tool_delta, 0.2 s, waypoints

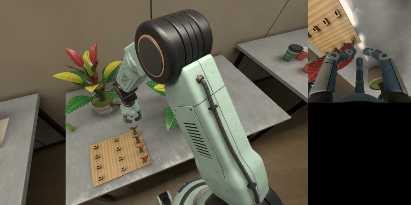R -115 662 395, -1 100 2, 59 -2 81, 20, tips 0 -18 147, 15 9 147, -16 9 147. Base. Head -20 53. Camera 811, 0 80 60, 100 0 0

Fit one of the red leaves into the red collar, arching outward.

R510497541503495503499t500501500i500500500m500500500 B500500500
